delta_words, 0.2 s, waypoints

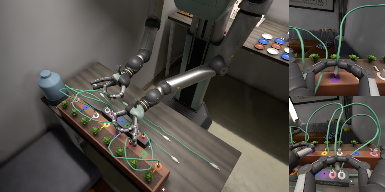R -173 705 592, -55 17 -82, -83 -1 55, 0, tips 0 -10 128, 23 103 128, 0 6 131, -23 103 128. L -121 718 425, -71 5 -71, -71 0 71, 0, tips 0 10 127, 23 -104 128, 0 -7 130, -23 -104 128. Base. Camera 855, 0 76 64, 100 0 0

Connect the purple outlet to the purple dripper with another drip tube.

R right 0t500519486i500500500m500470474r500500500 L down 7 near 1 tipaway 0t500482488i500500500m500530473r500500500 B500500500
